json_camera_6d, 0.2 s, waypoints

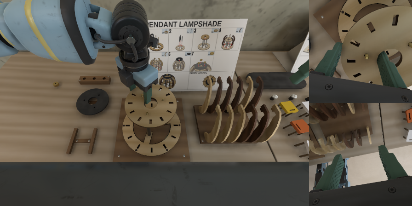R 357 -57 305, -1 54 84, 100 0 1, 60. L -47 -31 433, -1 55 84, 72 58 -38, 60. Base. Head 0 57. Camera 533, 0 -54 -84
{"right": {"position": [0.357, -0.057, 0.305], "rotation": [-0.001, -0.840, 0.543, 1.000, 0.003, 0.007], "gripper": 0.060}, "left": {"position": [-0.047, -0.031, 0.433], "rotation": [0.697, -0.597, 0.397, 0.717, 0.584, -0.380], "gripper": 0.060}, "base": [0.000, 0.000, 0.000], "head": [-0.001, 0.995]}

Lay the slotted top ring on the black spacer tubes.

{"right": {"position": [0.357, -0.057, 0.305], "rotation": [-0.002, -0.840, 0.543, 1.000, 0.003, 0.008], "gripper": 0.060}, "left": {"position": [-0.047, -0.031, 0.432], "rotation": [0.697, -0.597, 0.397, 0.717, 0.584, -0.381], "gripper": 0.050}, "base": [0.000, 0.000, 0.000], "head": [-0.001, 0.995]}
